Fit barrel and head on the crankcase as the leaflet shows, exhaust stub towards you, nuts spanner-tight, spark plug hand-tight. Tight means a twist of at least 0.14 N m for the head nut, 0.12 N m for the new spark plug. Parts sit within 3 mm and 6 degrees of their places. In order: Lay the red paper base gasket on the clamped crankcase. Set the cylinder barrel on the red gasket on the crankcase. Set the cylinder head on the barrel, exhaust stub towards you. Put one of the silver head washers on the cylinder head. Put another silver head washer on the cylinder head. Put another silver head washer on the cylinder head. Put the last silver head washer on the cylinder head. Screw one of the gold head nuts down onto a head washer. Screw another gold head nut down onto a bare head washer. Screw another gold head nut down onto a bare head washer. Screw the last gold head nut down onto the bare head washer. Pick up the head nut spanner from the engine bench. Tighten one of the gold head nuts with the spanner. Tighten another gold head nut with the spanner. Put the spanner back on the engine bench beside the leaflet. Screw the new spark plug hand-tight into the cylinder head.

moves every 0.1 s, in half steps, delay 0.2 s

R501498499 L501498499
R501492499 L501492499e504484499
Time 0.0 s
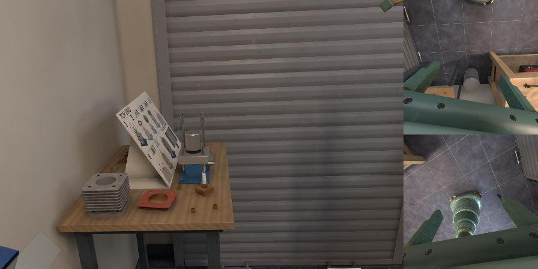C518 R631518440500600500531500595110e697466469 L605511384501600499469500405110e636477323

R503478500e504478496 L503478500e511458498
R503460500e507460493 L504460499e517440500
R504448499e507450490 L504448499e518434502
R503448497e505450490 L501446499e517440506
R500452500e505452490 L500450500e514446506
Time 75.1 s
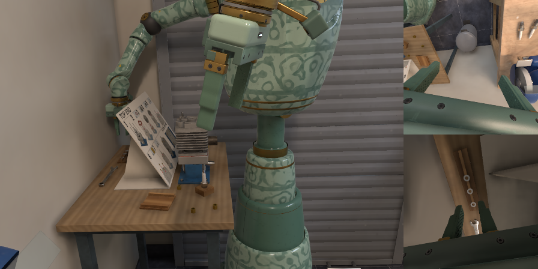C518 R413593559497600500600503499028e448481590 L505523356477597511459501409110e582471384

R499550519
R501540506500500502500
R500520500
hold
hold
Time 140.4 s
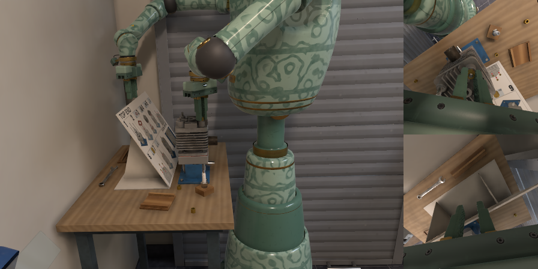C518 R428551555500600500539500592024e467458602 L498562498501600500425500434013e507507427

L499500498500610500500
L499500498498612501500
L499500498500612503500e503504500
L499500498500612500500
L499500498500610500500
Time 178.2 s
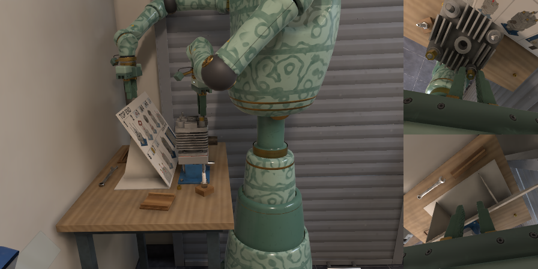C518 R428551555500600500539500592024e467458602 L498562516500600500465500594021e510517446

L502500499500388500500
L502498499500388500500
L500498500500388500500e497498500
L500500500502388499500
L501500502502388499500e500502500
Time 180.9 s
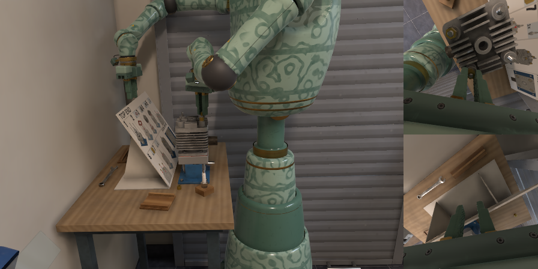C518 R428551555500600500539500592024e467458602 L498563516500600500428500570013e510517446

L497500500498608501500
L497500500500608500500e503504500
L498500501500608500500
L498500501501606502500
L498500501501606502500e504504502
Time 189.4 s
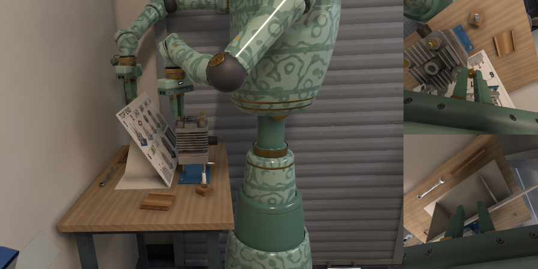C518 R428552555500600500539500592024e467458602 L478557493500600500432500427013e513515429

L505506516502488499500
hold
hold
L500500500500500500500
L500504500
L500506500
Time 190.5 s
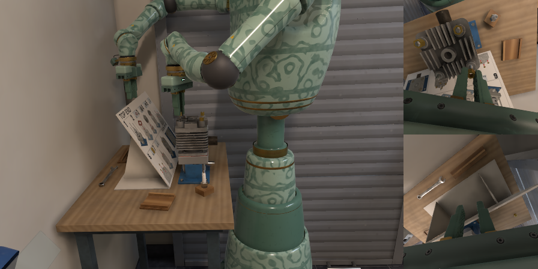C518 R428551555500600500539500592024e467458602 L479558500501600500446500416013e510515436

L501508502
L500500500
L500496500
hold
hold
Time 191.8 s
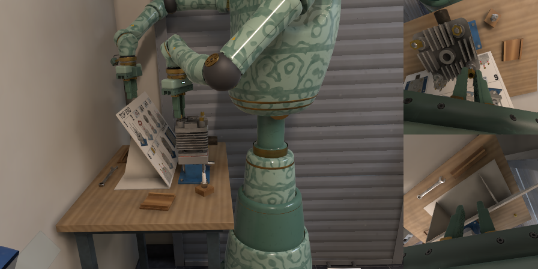C518 R428551555500600500539500592024e467458602 L479560499501600500446500416013e511516436

L500504500
L500504500
L500504500
hold
hold
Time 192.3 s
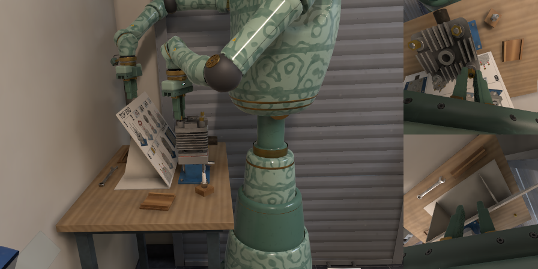C518 R428551555500600500539500592024e467458602 L479561499501600500446500416013e511516436

L500500500500546500500
L500500500500594503500
L500500500500610503500e504506502
L500500500498612501500
L500500500498614501500
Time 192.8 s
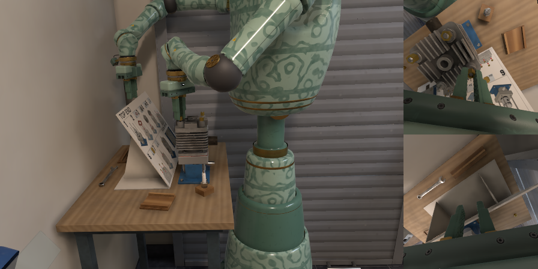C518 R428551555500600500539500592024e467458602 L479561499500600500421500439013e511516436

L500500500498612501500e504504502
L499500498498612501500
L499500498500612500500
L499500498500612500500e504502502
L497500500500612503500
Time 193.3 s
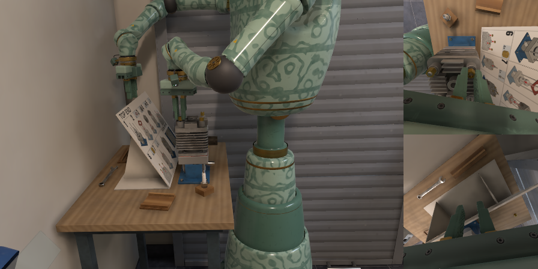C518 R428551555500600500539500592024e467458602 L480561499500600500407500537013e512517436

L497500500500614503500
L497500500500612503500e501504502
L497500500500612503500
L496500501498610501500e502504503
L496500501498612501500
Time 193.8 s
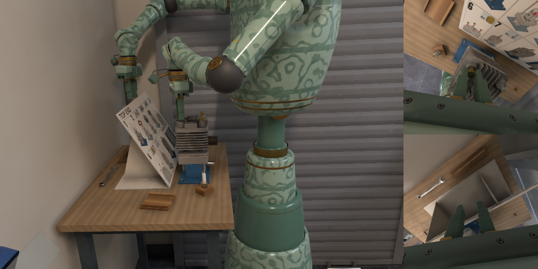C518 R428551555500600500538500592024e467458602 L480561499501600500487500599013e513518436

L496500501501612502500
L496500501501612502500e504504502
L497500502501614502500
L497500502501612502500
L497500502500604503500e502502503
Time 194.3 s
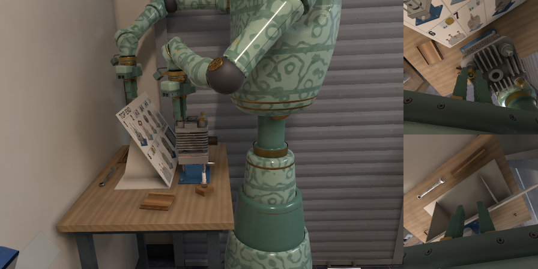C518 R428551555500600500539500592024e467458602 L480561499501600500579500561013e513518436

L497500502500564503500
L498500504500524500508
hold
hold
hold
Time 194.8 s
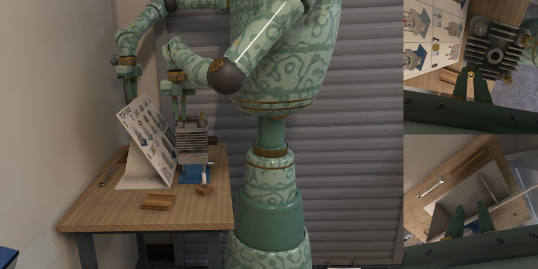C518 R428551555500600500539500592024e467458602 L480562499500600500600499495015e513518437

L502498499501492502500
L502498499501452502500
L502500499500408500500e500502500
L500500500500388500500
L501500502500384500500
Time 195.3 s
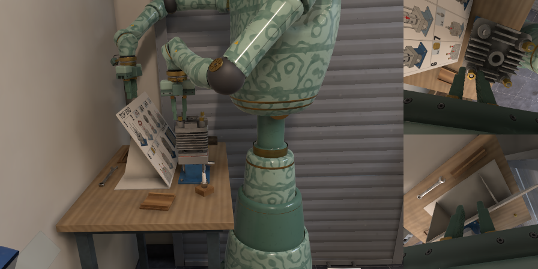C518 R428551555500600500539500592024e467458602 L479561499500600500599500510021e513518437

L501498502500384500500e500500500
L503498500502382499500
L503500500502382499500e502500499
L500500500500384500500
L500500500500384500500e500500500
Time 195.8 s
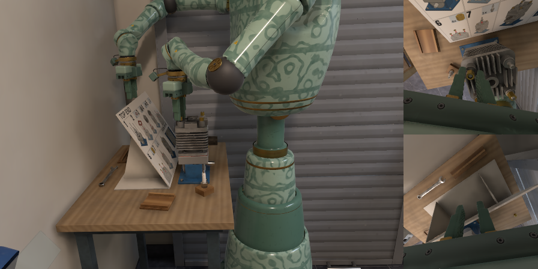C518 R428551555500600500539500592024e467458602 L479561499500600500539500592021e513518437

L500498500500384500500
L501498502500382500500e500500500
L500500500500382500500
L500500500500384500500
L500500500500384500500e500500500
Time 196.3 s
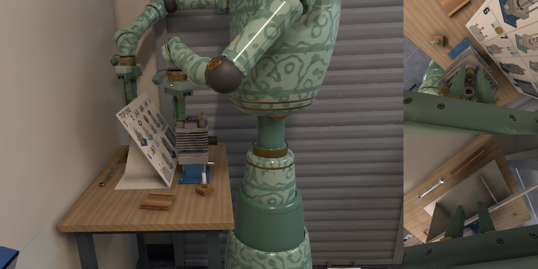C518 R428551555500600500539500592024e467458602 L479561499500600500436500577021e512517437

L500498500503384500500
L502498499503384500500
L502500499500384500500e500498500
L500500500500384500500
L501498502502382499500
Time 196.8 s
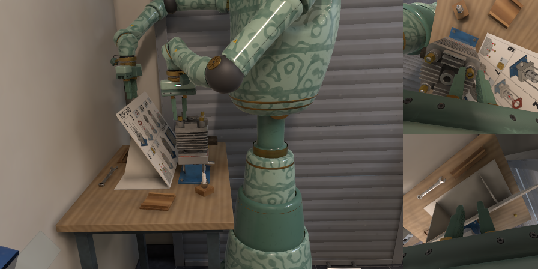C518 R428551555500600500539500592024e467458602 L479561499500600500402500479021e512517436

L500498500502382499500e499500498
L502500499502382499500
L502500499500382500500
L500498500500384500500e500500500
L501500502502392499500
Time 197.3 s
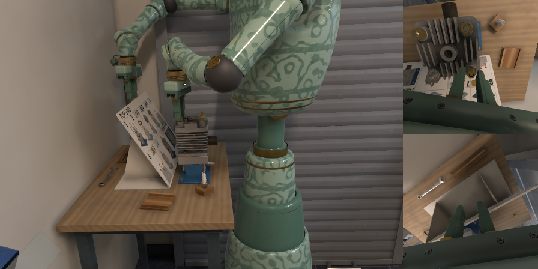C518 R428552555500600500539500592024e467458602 L479562499500600500474500404021e512517436

L503500500502430499500
L502498499500474500500
hold
hold
hold
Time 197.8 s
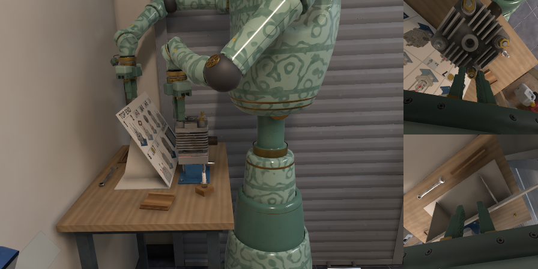C518 R428551555500600500539500592024e467458602 L479561499500600500546500411021e511516436

hold
L500500500500500500489
hold
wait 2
L500500503501526502500
L500500503501572502500e504504502
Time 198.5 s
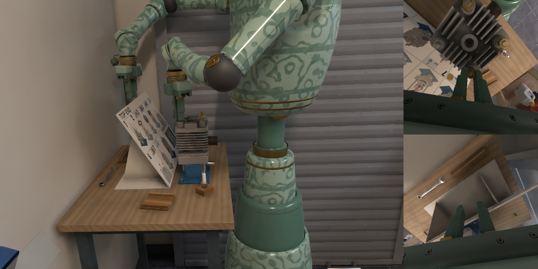C518 R428551555500600500539500592024e467458602 L479562499500600500546499411013e511516436

L500500503500606500500
L501500502500616500500e502504503
L501500502500618500500
L500500500498618501500
L500500500498616501500e502504503
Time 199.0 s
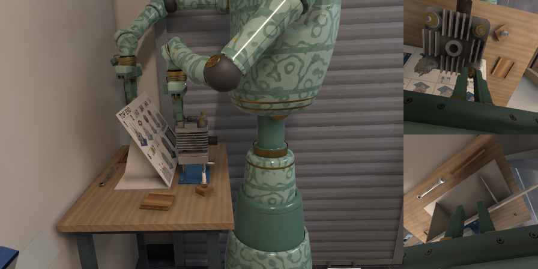C518 R428551555500600500539500592024e467458602 L479562499500600500481500402013e512516436

L500500500498618501500
L500500500500618500500
L500500500500618500500e502502503
L499500498498616501500
L499500498498616501500
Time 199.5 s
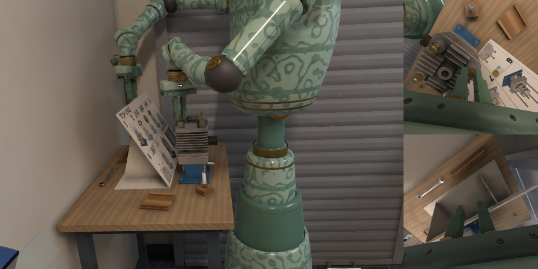C518 R428551555500600500539500592024e467458602 L479562499500600500404500472013e512517436

L497500500498616501500e502504503
L497500500498618501500
L497500500500616503500
L497500500500616503500e503502500
L497500500498616501500
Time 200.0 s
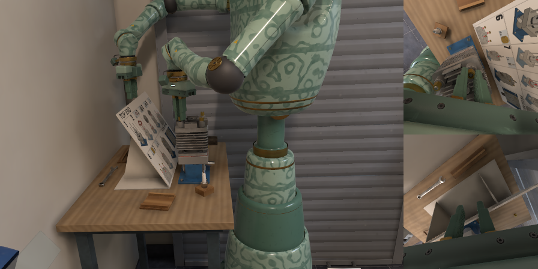C518 R428551555500600500539500592024e467458602 L480562499501600500431501572013e512518437

L496500501498616501500e502504503
L496500501501618502500
L496500501501616502500
L497500502498616501500e502502503
L497500502498618501500
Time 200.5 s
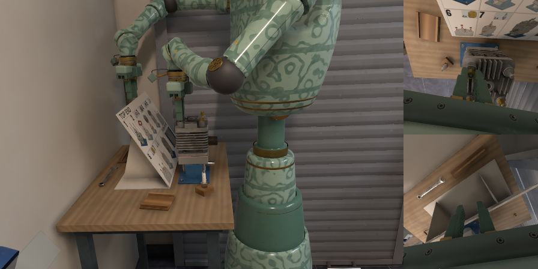C518 R428551555500600500538500592024e467458602 L480562499501600500533500594013e513518436

L497500502501618502500
L497500502501616502500e504504502
L497500502501590502500
L498500504501544502500
L498498504500512500508
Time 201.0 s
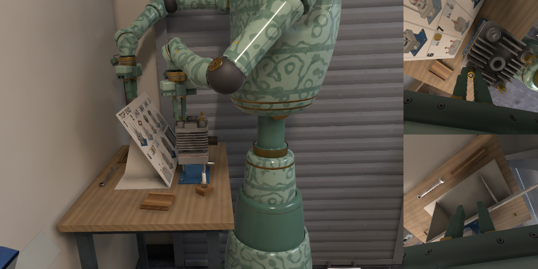C518 R428551555500600500539500592024e467458602 L480562499500600500599500515013e513518437

hold
L498498504501498502500
hold
hold
L500500500
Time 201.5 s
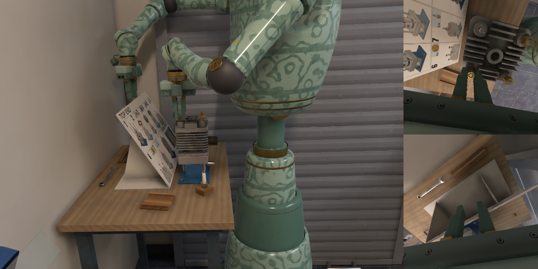C518 R428551555500600500539500592024e467458602 L480562499501600499600499494013e513518437

L502500499500474500500
L502500499500428500500e501502502
L500500500500394500500
L500500500500384500500
L500498500500384500500e502500499
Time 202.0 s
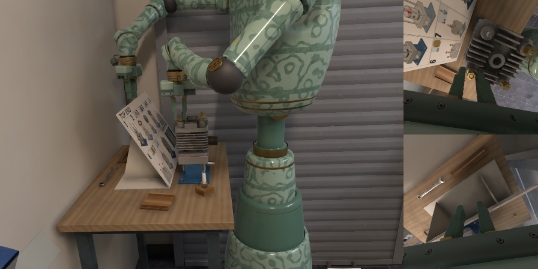C518 R428551555500600500539500592024e467458602 L479562499500600500598500519021e513518437

L503500500501382502500
L503500500501384502500
L502498499502382499500e499500498
L500498500502382499500
L500500500500384500500
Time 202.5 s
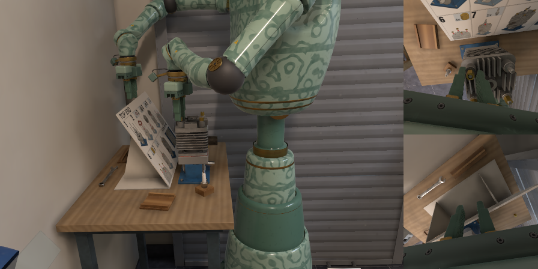C518 R428551555500600500539500592024e467458602 L479562499500600500529500596021e513518437

L500500500500384500500e500500500
L503500500502382499500
L503500500502382499500e501500502
L500498500500384500500
L500498500500384500500e498500501
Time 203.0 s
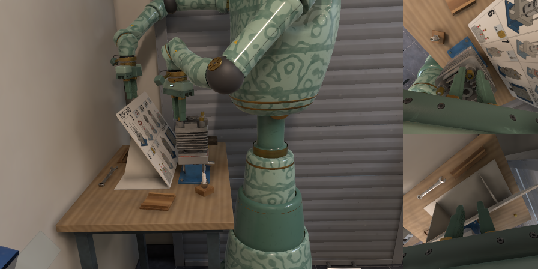C518 R428551555500600500539500592024e467458602 L479562499500600500428500569021e513518436

L500500500500384500500
L501500502500384500500
L502498499500382500500e500500500
L502498499502384499500
L500500500503384500500
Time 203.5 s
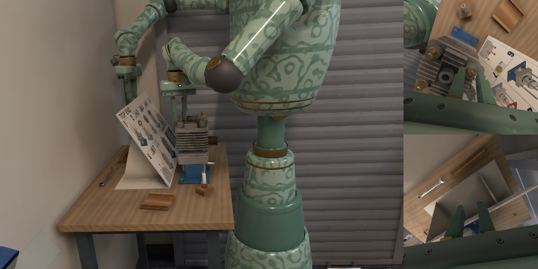C518 R428551555500600500539500592024e467458602 L479562499500600500405500468021e512517436

L500500500500382500500e500500500
L500498500500384500500
L501498502502386499500
L500500500502384499500e502500499
L502500499500408500500
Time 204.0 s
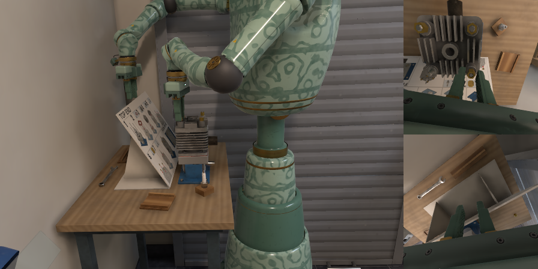C518 R428551555500600500539500592024e467458602 L479562499500600500485500401021e512517436

L503500500500454500500
hold
hold
hold
L500498500500500500489
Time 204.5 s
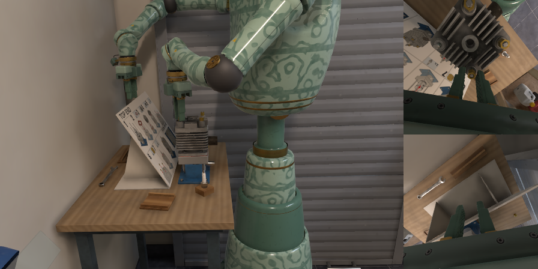C518 R428552555500600500539500592024e467458602 L479562499500600500546500411021e512517436

hold
L498498501501500502500
hold
L498498501500526500500
L498498501500572500500
L498498501501606502500e504504502
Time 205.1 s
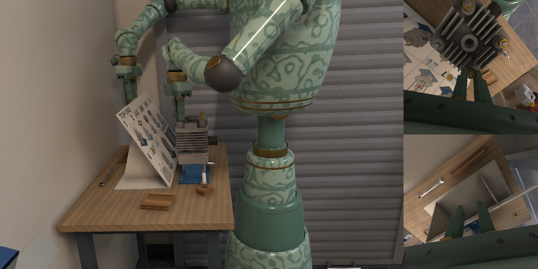C518 R428551555500600500539500592024e467458602 L479562499500600500546500411013e512517436

L498498501500616503500
L498498501498618501500
L498498501498618501500e502502503
L498498501500616500500
L498498501500616500500
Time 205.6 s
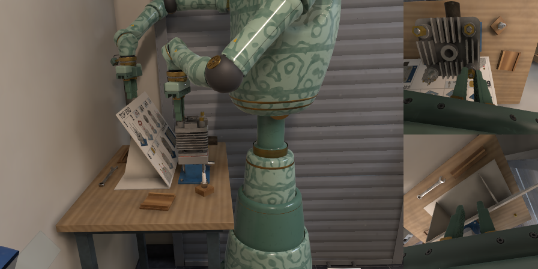C518 R428551555500600500539500592024e467458602 L479562499500600500459500409013e512517436

L498498501500618503500e501504502
L498498501500618503500
L498498501498616501500
L497498500498616501500e501502502
L497498500498618501500
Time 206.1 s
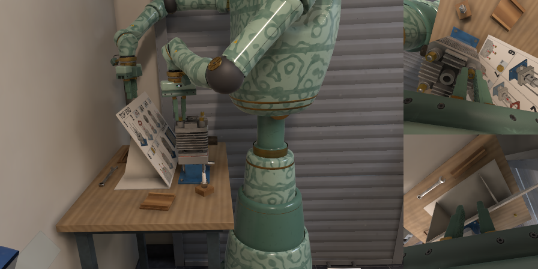C518 R428552555500600500539500592024e467458602 L480562499500600500400500494013e512517436

L497498500498618501500
L497498500500616503500e503502500
L497498500501616502500
L497498500498616501500
L497498500498616501500e502502503
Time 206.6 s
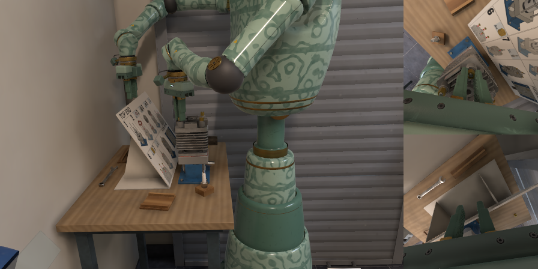C518 R428551555500600500539500592024e467458602 L480562499501600500448500586013e513518436

L497498502501616502500
L497498502501620502500
L497498502501618502500e501502502
L497498502498616501500
L497498502500616503500
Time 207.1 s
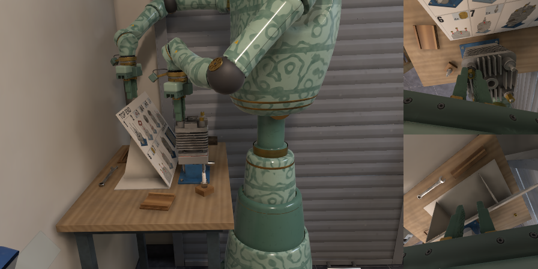C518 R428551554500600500539500592024e467458602 L480562499501600500552500585013e513518437

L497498502501616502500e503504500
L497498502500590500500
L497498502500544500500
L498498501501512502510
L498498501501502502508
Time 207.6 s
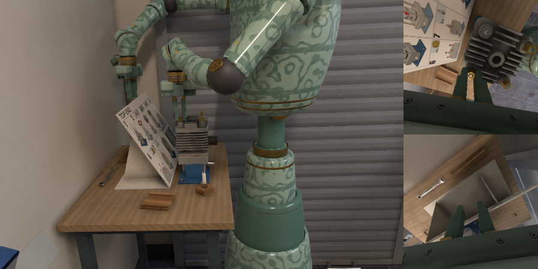C518 R428551555500600500539500592024e467458602 L480562499500600500600500501013e513518437

hold
L501500502
L501500502500474500500
L502500499500428500500
L502500499500394500500e503502500
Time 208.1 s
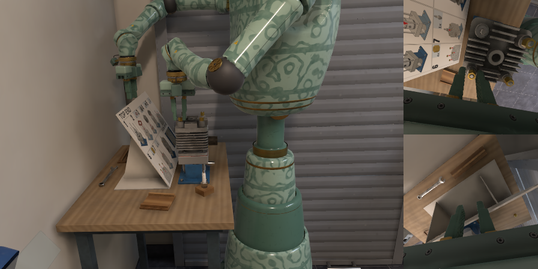C518 R428552555500600500539500592024e467458602 L479562499500600500600500495021e513518437

L500500500502382499500
L501498502502382499500
L502498499500384500500e500500500
L502500499500384500500
L501500502500384500500
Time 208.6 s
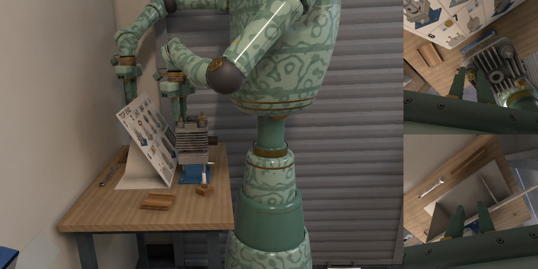C518 R428551555500600500539500592024e467458602 L479562499500600500566500575021e513518437

L500498500500382500500e500500500
L500500500500384500500
L501500502500382500500
L500498500500382500500e500500500
L502498499500384500500
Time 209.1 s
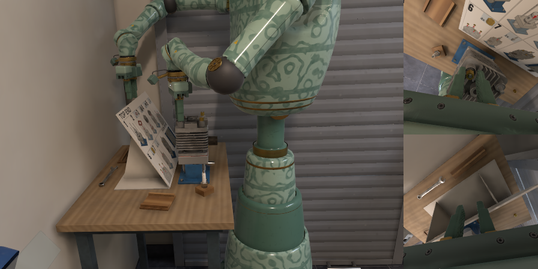C518 R428552555500600500539500592024e467458602 L479562499500600500464500593021e513518437

L503500500500384500500
L502500499501384502500e502502499
L500500500503384500500
L500500500502382499500
L500498500502382499500e498498501
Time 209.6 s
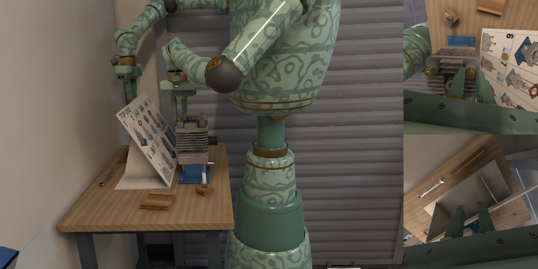C518 R428552555500600500539500592024e467458602 L479562499500600500401500512021e513518436

L500498500500382500500
L503500500500382500500e501500502
L502500499502384499500
L500498500502384499500e500502500
L500498500500382500500
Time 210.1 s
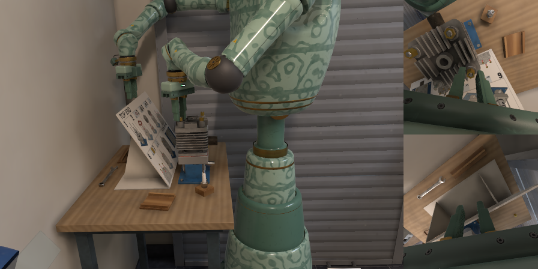C518 R428551555500600500539500592024e467458602 L479562499500600500444500417021e512517436

L501500502500384500500
L500500500500408500500e503500500
L502498499500456500500
hold
hold
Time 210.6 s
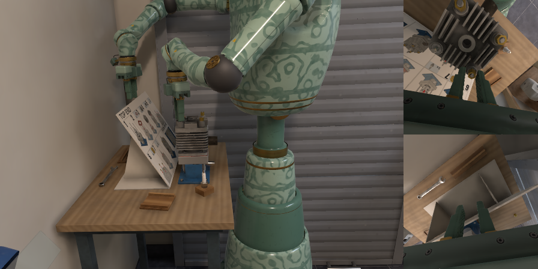C518 R428551555500600500539500592024e467458602 L479562499500600500541499409021e512517436

L500500500
L500500500500500500489
hold
hold
hold
L500500503501526502500
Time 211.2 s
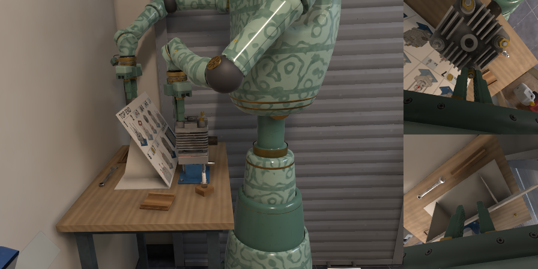C518 R428551555500600500538500592024e467458602 L479562499500600499546499411013e512517436

L500500503501572502500
L500500503500606500500e501502502
L501500502500616500500
L501500502500616500500
L500500500500616500500e502502503
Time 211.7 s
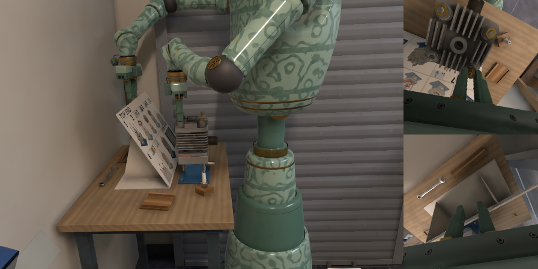C518 R428551555500600500539500592024e467458602 L479562499500600500502500400013e512517436

L500500500498618501500
L500500500498618501500e501504502
L500500500498616501500
L500500500498616501500
L499500498498618501500e502500503
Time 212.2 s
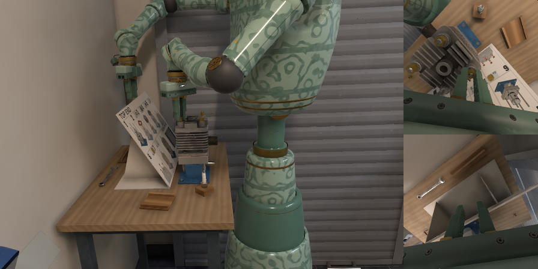C518 R428551555500600500539500592024e467458602 L479562499500600500412500452013e513518436

L499500498498618501500
L497500500498616501500e501502502
L497500500498616501500
L497500500498616501500e501502502
L497500500498618501500
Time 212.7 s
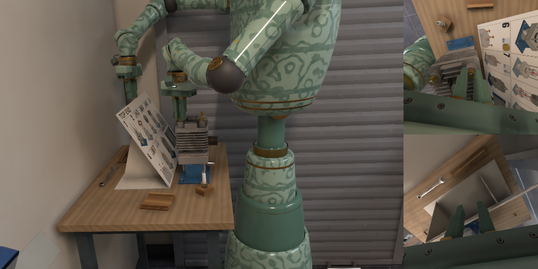C518 R428551555500600500539500592024e467458602 L480562499500600500417500556013e513518436

L497500500498616501500e501502502
L496500501500616503500
L496500501500616503500
L496500501500618503500e502502503
L496500501500618500500
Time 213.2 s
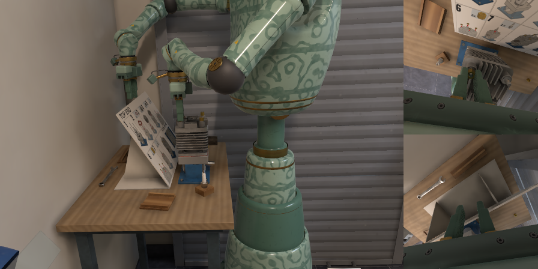C518 R428551555500600500539500592024e467458602 L480562499501600500511500599013e513518436

L497500502500616500500e502502503
L497500502500616503500
L497500502500616503500e501504502
L497500502501592502500
L498498504500546500500
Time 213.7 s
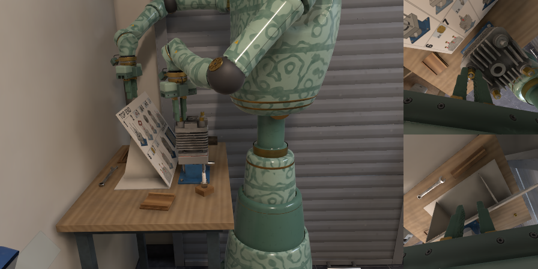C518 R428551555500600500539500592024e467458602 L480562499501600500593500536013e513518436

L498498504500512500510
L498498504501500502508
hold
hold
L502500499500474500500
